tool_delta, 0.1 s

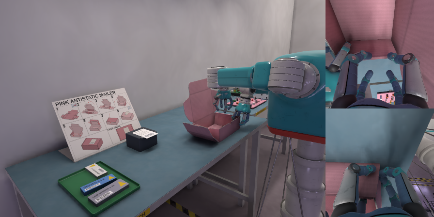R 426 453 1198, -21 97 -10, 3 -10 -99, 12, tips 0 -20 120, 6 0 116, 0 6 117, -22 0 121. L 349 373 1272, 4 98 19, -100 5 -1, 50, tips 0 31 123, 32 0 123, 0 -32 123, -31 0 123. Base. Camera 1282, -1 27 96, 100 5 0

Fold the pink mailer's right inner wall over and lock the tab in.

R500499501500500500488t500519489i480500484m500480483r532500478 L503501511500500499500t500500500i500500500m500500500r499500501 B500500500
